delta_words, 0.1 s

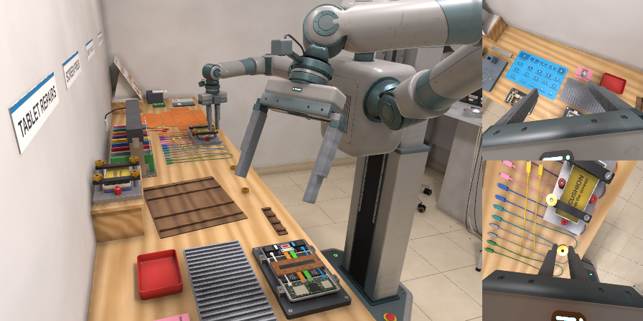R -127 509 1622, 1 100 0, 84 0 54, 27. L 56 258 526, -32 88 -36, -75 0 66, 128. Base. Camera 1361, 0 39 92, 100 -1 0

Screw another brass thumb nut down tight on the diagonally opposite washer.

R left 11 away 73 ccw 5 close 10 L right 0 tipaway 0 B500500500
